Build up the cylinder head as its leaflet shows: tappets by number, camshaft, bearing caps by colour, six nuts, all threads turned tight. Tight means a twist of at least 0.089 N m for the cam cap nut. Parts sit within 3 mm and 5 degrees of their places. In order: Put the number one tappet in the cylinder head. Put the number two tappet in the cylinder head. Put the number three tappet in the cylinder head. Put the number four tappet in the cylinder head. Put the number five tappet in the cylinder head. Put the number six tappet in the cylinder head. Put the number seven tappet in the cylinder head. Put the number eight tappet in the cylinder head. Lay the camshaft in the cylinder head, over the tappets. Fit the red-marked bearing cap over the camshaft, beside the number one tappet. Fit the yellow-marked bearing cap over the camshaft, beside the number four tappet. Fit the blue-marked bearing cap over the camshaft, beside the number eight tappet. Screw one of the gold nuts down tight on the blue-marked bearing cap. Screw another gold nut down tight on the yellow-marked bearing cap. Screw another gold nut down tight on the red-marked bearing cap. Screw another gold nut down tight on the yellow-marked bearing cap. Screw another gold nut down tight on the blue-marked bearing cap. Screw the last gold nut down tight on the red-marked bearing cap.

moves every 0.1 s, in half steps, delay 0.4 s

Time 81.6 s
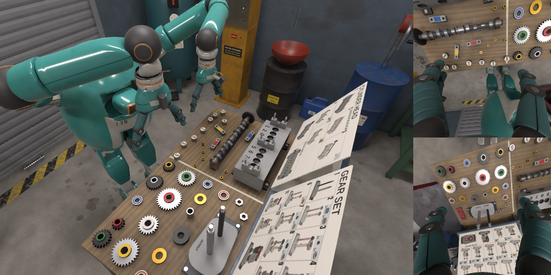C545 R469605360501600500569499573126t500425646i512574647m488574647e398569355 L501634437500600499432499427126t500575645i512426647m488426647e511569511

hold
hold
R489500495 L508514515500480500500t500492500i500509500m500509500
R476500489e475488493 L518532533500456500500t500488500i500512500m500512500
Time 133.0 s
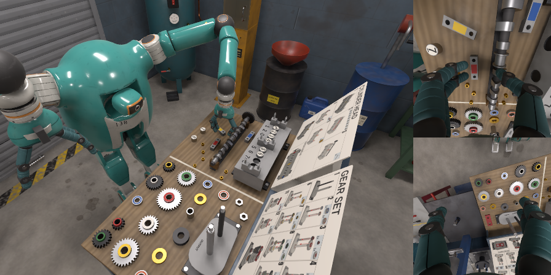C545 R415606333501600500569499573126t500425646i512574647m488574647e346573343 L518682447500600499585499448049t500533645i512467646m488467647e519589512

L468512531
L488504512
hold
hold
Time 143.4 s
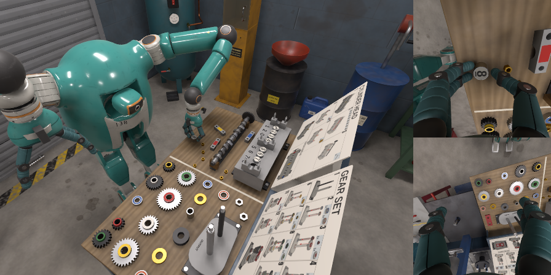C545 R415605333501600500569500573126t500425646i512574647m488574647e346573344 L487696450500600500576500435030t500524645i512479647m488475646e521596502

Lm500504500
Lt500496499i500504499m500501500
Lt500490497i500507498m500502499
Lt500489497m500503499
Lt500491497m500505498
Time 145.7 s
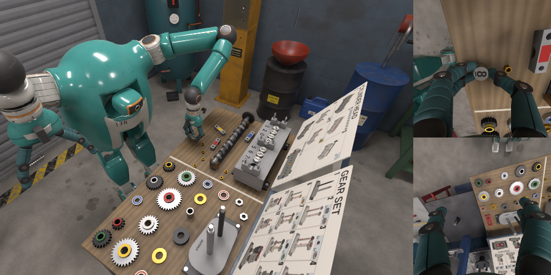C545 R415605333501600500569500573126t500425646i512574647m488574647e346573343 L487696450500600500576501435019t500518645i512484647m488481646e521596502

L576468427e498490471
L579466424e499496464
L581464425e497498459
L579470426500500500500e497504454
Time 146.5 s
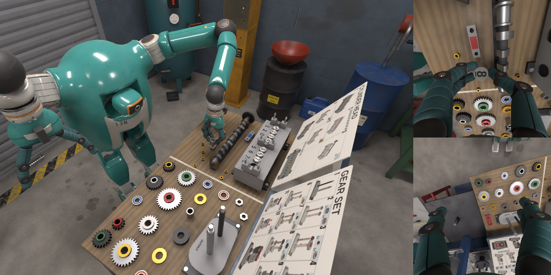C545 R415606333501600500569500573126t500425646i512574647m488574647e346573343 L512680428500600501575500434019t500518645i512484647m488480646e520589495

L579468426498500499500e481522423
L571470434e475524422
L561480445
L546496458
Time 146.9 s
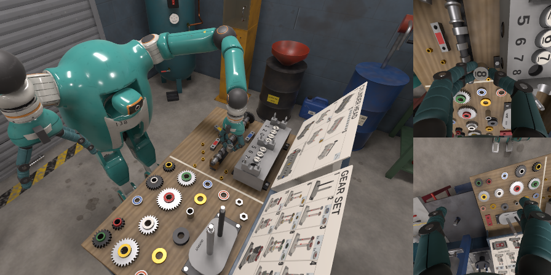C545 R415606333501600500569500573126t500425646i512574647m488574647e346573344 L530673412499600501575501434019t500518645i512484647m488480646e518591481

L530516474
L517524488
hold
L503504499498500499500
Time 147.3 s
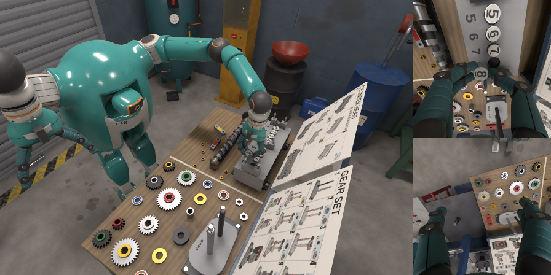C545 R415605333501600500569500573126t500425646i512574647m488574647e346573344 L545667398499600500575501434019t500518645i512484647m488480646e513597464

hold
L500500500t500490496m500508497
hold
hold
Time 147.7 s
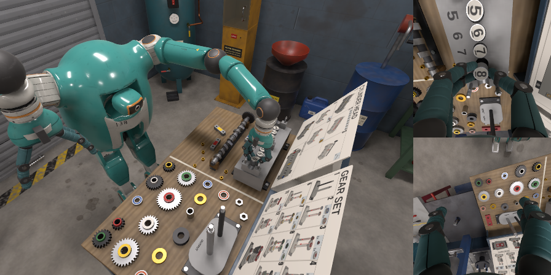C545 R415606333501600500569500573126t500425646i512574647m488574647e346573343 L549671394500600501575501434019t500518645i512484647m488480646e510603457

hold
L502512501504500500500
L502524501507500499500
L503526499505500498500
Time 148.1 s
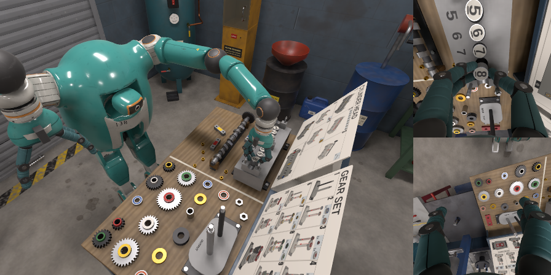C545 R415605333501600500569500573126t500425646i512574647m488574647e346573344 L549671394500600500575500434019t500518645i512484647m488481646e510602457

L502520501
L500520500
L500518500
L500512500
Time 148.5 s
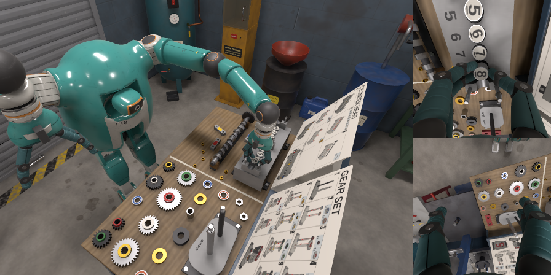C545 R415606333501600500569500573126t500425646i512574647m488574647e346573344 L550674394500600503575502434019t500518645i512484647m488481646e509605455

Lt500493498i500507498m500505498
Lm500506498
Lt500492498i500508498m500507498
Lt500493498i500507498m500506498
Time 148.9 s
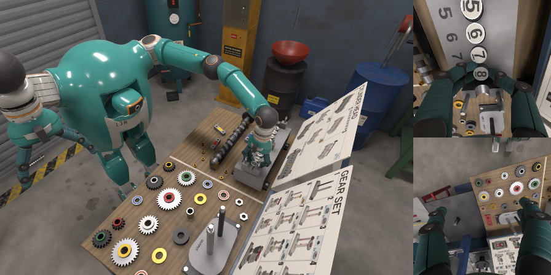C545 R415605333501600500569500573126t500425646i512574647m488574647e346573344 L550678394501600503575502434019t500518645i512484647m488481646e508607454

L502500501t500498499i500502499m500502499
L502498501t500501500i500499500m500499500
Lt500502500i500498500m500498500
L502494501t500503500i500497500m500497500
L499478502t500504500i500496500m500496500
L499464506t500512500i500484499m500488500
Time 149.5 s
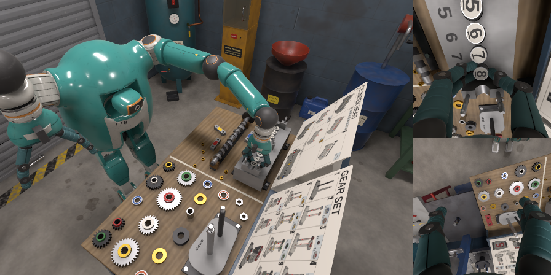C545 R415606333501600500569499573126t500425646i512574647m488574647e346573343 L550678394501600503575501434020t500519645i512483647m488480646e508607454

L494470528500496500500t500519500i500479499m500481500
L487486556500494500500m500486500
L485496575498494499500i500491500
L480500590497494501500
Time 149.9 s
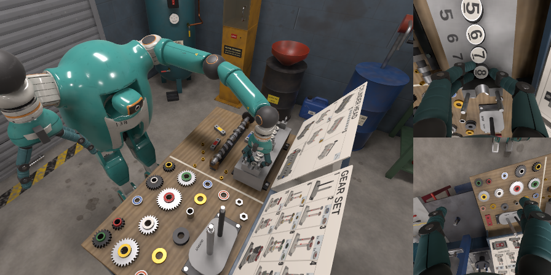C545 R415605333501600500569500573126t500425646i512574647m488574647e346573343 L550676394501600504575502434026t500522645i512480647m488477646e509606454

L474504603499492502500
L474504607499490502500
L475504610499490502500e508470610
L474504612499492502500
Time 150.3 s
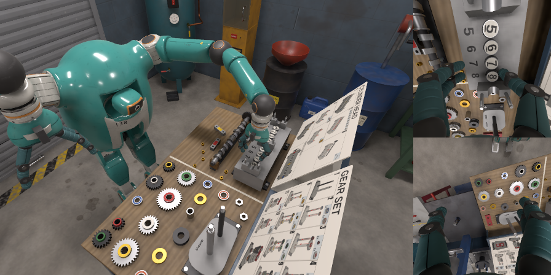C545 R415605333501600500569499573126t500425646i512574647m488574647e346573343 L548672405502600503577501437062t500540645i512461646m488461646e516597469

L472508606499492502500
L477520591499492502500
L484530568499494502500
L492536536
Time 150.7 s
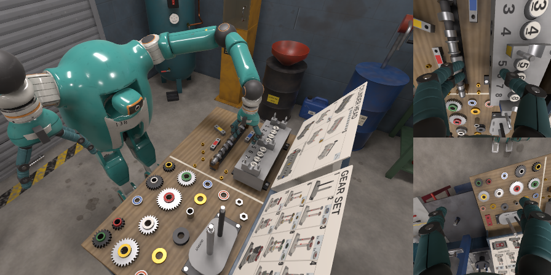C545 R415605333501600500569499573126t500425646i512574647m488574647e346573343 L542672428501600501582500442064t500541645i512460647m488460646e520590495

L499534511
L500520500
L501506498
hold
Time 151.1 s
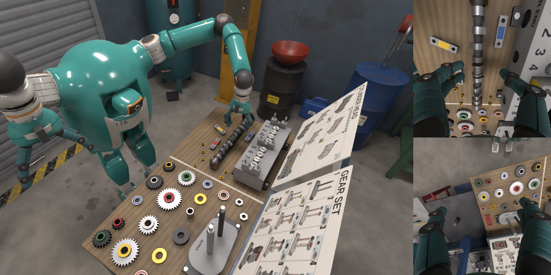C545 R415605333501600500569499573126t500425646i512574647m488574647e346573344 L537676448500600500585500447064t500541645i512460647m488460646e518589515

hold
hold
L498514499t500495500i500505500m500505500
L495530497
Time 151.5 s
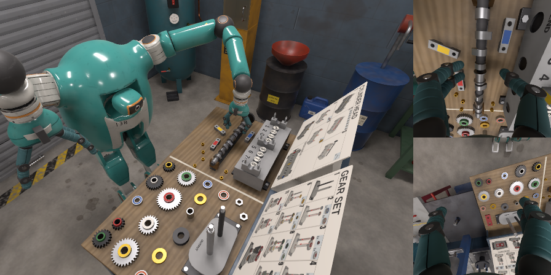C545 R415605333501600500569500573126t500425646i512574647m488574647e346573344 L536681449500600500585500447064t500541645i512460647m488460646e519591515

L494544499t500495500i500505500m500505500
L496548500t500495500i500505500m500505500
L498540499t500495500i500505500m500505500
L500526500t500495500i500505500m500505500
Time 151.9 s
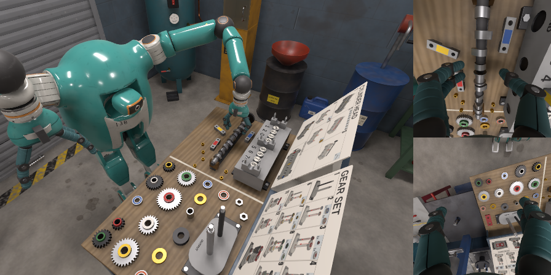C545 R415605333501600500569500573126t500425646i512574647m488574647e346573344 L536683449500600500585500447059t500539645i512462647m488462646e519591514

L500512500t500495500i500505500m500505500
L500504500t500495500i500505500m500505500
Lt500495500i500506500m500505500
Lt500495500i500506500m500504500
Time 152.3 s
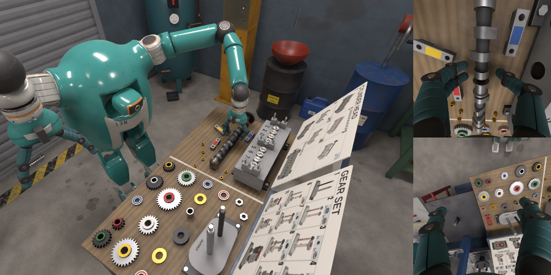C545 R415605333501600500569500573126t500425646i512574647m488574647e346573344 L535692449500600500585500447048t500533645i512468647m488468646e520595512

Lt500495500i500506500m500504500
Lt500495500i500506500m500504500
Lt500495500i500506500m500504500
Lt500495500i500506500m500504500
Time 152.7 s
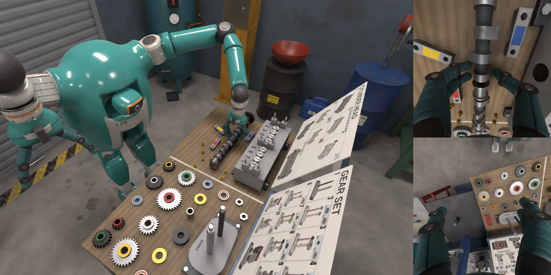C545 R415605333501600500569500573126t500425646i512574647m488574647e346573344 L535693449500600500585500447036t500527645i512474647m488474646e521596511

Lt500495500i500506500m500504500
Lt500495500i500506500m500504500
Lt500501500i500501500m500504500
Lt500491496i500507497m500506498
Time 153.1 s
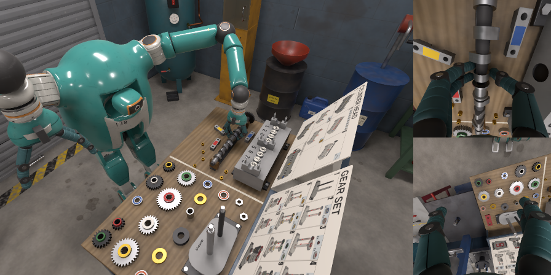C545 R415605333501600500569500573126t500425646i512574647m488574647e346573344 L535693449500600500585500447024t500521645i512481647m488478646e521596511

Lt500481492i500514494m500513495
Lt500474487i500519491m500518492
L500498500t500481491i500514494m500513495
Lt500484493i500512495m500512496
hold
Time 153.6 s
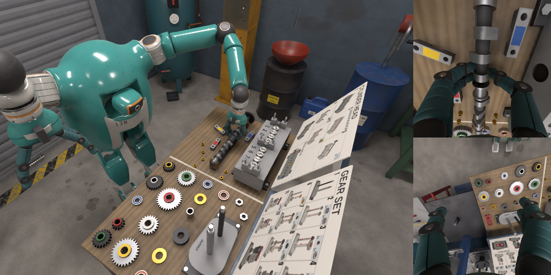C545 R415605333501600500569500573126t500425646i512574647m488574647e346573344 L535693449500600500585500447018t500518646i512485647m488481647e521596511

hold
L500494500
L500492500
L500488500t500483492i500513494m500513495e498488499
L498482499t500480490i500515493m500515494
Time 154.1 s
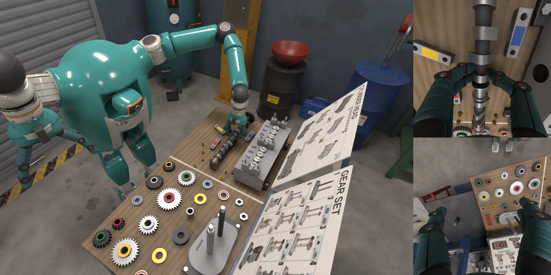C545 R415605333501600500569500573126t500425646i512574647m488574647e346573344 L535693449500600500585500447015t500516645i512486646m488482646e521596511

L498470499t500478489i500517492m500517493
L499456497t500477488i500518492m500518493
L502440496
L504434495
L511436492
L518440489
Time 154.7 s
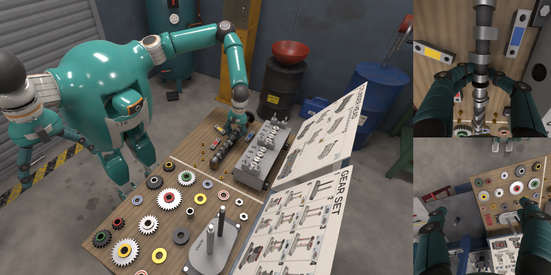C545 R416605333501600500569500573126t500425646i512574647m488574647e346573343 L535691449500600500585500447015t500516645i512486646m488482646e520595512

L526440481
L532444478
L541448473
L550452468
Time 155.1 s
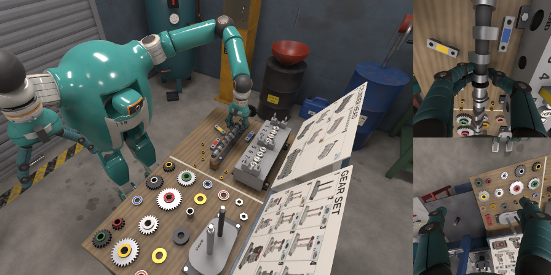C545 R415605333501600500569500573126t500425646i512574647m488574647e346573343 L537680448500600500585500447015t500516645i512486646m488482646e519591514

L554456464e503496451
L555458462e502496444
L557460463e501502441
L557464463e501508436
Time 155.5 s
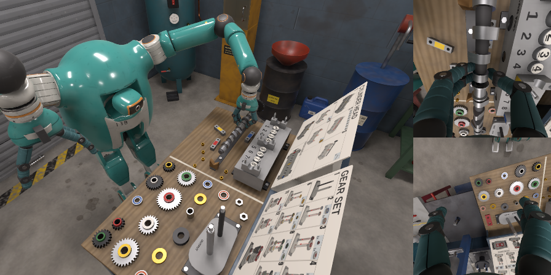C545 R415605333501600500569500573126t500425646i512574647m488574647e346573343 L545669444500600500585500447015t500516645i512486646m488482646e519589510

L557470463500500500500e499514431
L554484464e497522426
L540506475498500499500e498526444
L524526487e499526464
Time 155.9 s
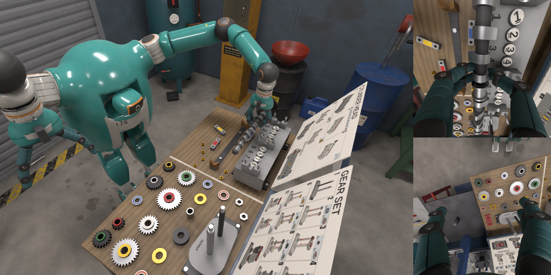C545 R415605333501600500569500573126t500425646i512574647m488574647e346573344 L557662436500600500585500447015t500516645i512486646m488482646e520589499

L512530497e500522482
L504524500e502514492
L500508500e501504498
hold
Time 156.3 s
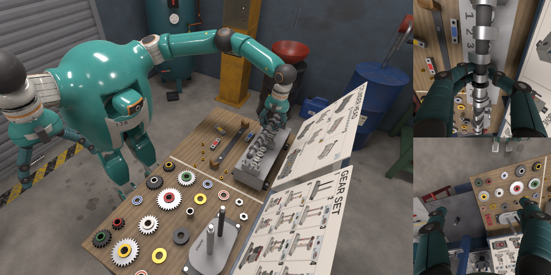C545 R416605333501600500569500573126t500425646i512574647m488574647e346573343 L569661428499600500585501447015t500516645i512486646m488482646e520594484

L498488499
hold
hold
hold
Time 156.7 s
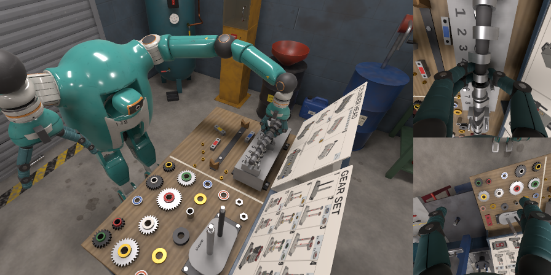C545 R416606333501600500569500573126t500425646i512574647m488574647e346573344 L571668428499600500585501447015t500516645i512486646m488482646e520598482

hold
hold
hold
L497488501
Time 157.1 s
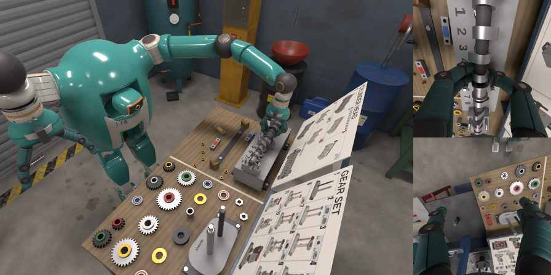C545 R416606333501600500569500573126t500425646i512574647m488574647e346573344 L571668428500600500585500447015t500516645i512486646m488482646e520598482

L496488503
hold
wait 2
L497498501503500499500t500478490m500518492
L496508503504498497500
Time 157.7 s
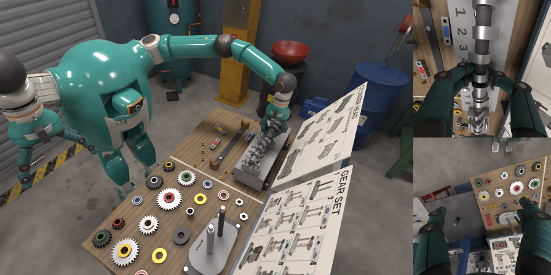C545 R416606333501600500569500573126t500425646i512574647m488574647e346573344 L570667428500600500585500447015t500516645i512486646m488482646e520598482

L496512503
L496508503
L497504501
L498502499
